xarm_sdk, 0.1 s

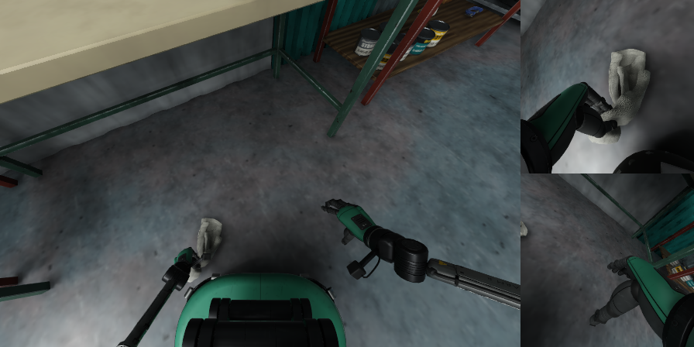R 386 -240 383, 4 3 -100, 92 38 5, 96, tips 15 -12 123, 21 106 124, 4 106 126, -13 107 122, -27 101 104. L 265 281 102, -28 -14 -95, -81 -50 31, 7, tips 16 -27 126, 23 -49 125, 4 -50 126, -13 -47 122, -28 -88 110. Base. Head 0 34. Camera 297 -1 961, 42 0 -91, 0 -100 0
right.set_servo_cartesian([385.7, -240.3, 383.2, 176.9, -0.6, 112.7])
right.set_gripper_position(850)
right.move_thumb(14.9, -12.1, 123.0)
right.move_index(21.4, 105.6, 124.3)
right.move_middle(4.0, 105.9, 125.6)
right.move_ring(-12.6, 106.6, 121.9)
right.move_little(-27.2, 100.9, 104.0)
left.set_servo_cartesian([264.9, 280.7, 102.3, 161.8, 1.6, -58.7])
left.set_gripper_position(66)
left.move_thumb(16.0, -27.3, 125.6)
left.move_index(23.1, -49.3, 125.4)
left.move_middle(3.8, -50.0, 126.3)
left.move_ring(-12.5, -47.2, 122.0)
left.move_little(-27.8, -88.0, 109.6)
base.move(0.0, 0.0, 0.0)
head.move(0.1, 34.4)

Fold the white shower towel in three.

right.set_servo_cartesian([386.6, -239.8, 382.7, 177.3, -0.6, 112.7])
right.move_thumb(14.9, -11.9, 123.3)
right.move_index(21.3, 105.8, 124.3)
right.move_middle(4.1, 105.8, 125.6)
right.move_little(-27.9, 104.0, 102.1)
left.set_servo_cartesian([265.2, 280.7, 101.4, 161.1, 1.5, -58.7])
left.set_gripper_position(4)
left.move_thumb(18.5, -60.3, 113.4)
left.move_index(18.9, -33.5, 118.5)
left.move_middle(4.3, -42.0, 122.0)
left.move_ring(-12.5, -48.0, 121.8)
left.move_little(-27.6, -88.8, 109.7)
base.move(0.0, -0.4, 0.0)
